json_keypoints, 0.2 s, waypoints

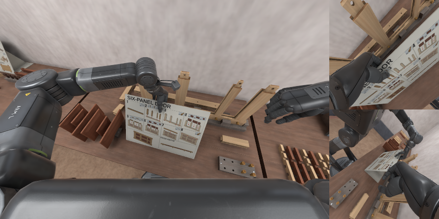R 233 -349 367, 0 0 -100, 7 100 0, 11, tips 15 29 124, 15 65 125, 6 44 74, -10 40 66, -21 39 59. L 376 18 230, -38 10 -92, -82 44 38, 0, tips 18 -39 125, 22 -55 125, 4 -52 126, -13 -49 122, -27 -49 109. Base. Head 0 55. Camera 63 -1 673, 57 0 -82, 0 -100 0
{"right": {"points": [232.7, -350.0, 487.2, 231.7, -364.8, 367.2, 233.8, -334.2, 367.3], "thumb": [15.1, 28.7, 124.4], "index": [15.0, 65.0, 125.4], "middle": [6.5, 43.7, 74.2], "ring": [-9.8, 40.0, 66.0], "little": [-21.1, 39.2, 59.4]}, "left": {"points": [420.9, 6.6, 340.2, 367.4, 22.8, 233.5, 383.7, 14.1, 225.9], "thumb": [17.8, -39.3, 125.1], "index": [21.6, -54.9, 125.5], "middle": [3.8, -51.8, 126.4], "ring": [-13.0, -48.6, 122.1], "little": [-27.0, -48.7, 109.1]}, "base": [0.0, 0.0, 0.000], "head": [-0.001, 0.958]}

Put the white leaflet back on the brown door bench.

{"right": {"points": [232.7, -349.9, 487.3, 231.9, -364.7, 367.2, 234.0, -334.1, 367.3], "thumb": [15.2, 28.8, 124.4], "index": [14.6, 65.4, 125.3], "middle": [6.4, 43.8, 74.4], "ring": [-9.8, 40.0, 65.8], "little": [-20.8, 39.2, 59.4]}, "left": {"points": [420.4, 6.3, 340.0, 366.0, 23.3, 233.8, 384.3, 13.5, 225.2], "thumb": [17.9, -37.9, 124.2], "index": [21.6, -56.5, 125.3], "middle": [3.7, -55.0, 125.5], "ring": [-13.1, -51.8, 122.1], "little": [-26.9, -51.9, 109.1]}, "base": [-0.1, -0.2, 0.000]}
